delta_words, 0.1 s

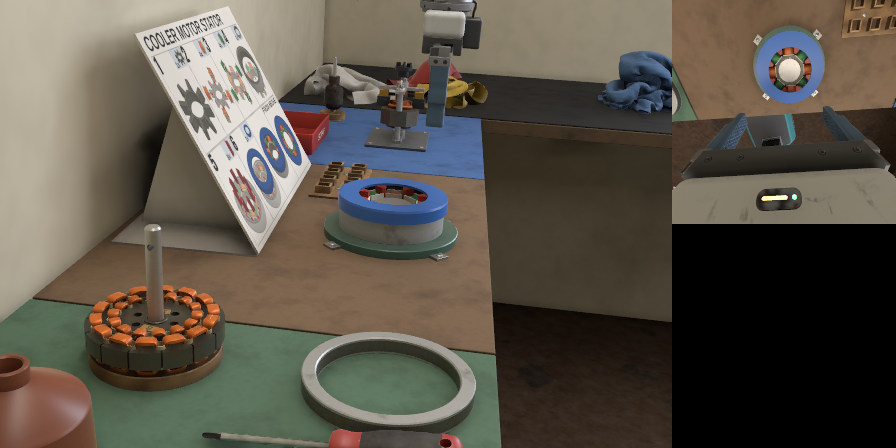R 138 197 984, 0 100 0, 14 0 99, 110. Camera 382, 2 34 94, 100 -5 0

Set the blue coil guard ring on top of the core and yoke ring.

done
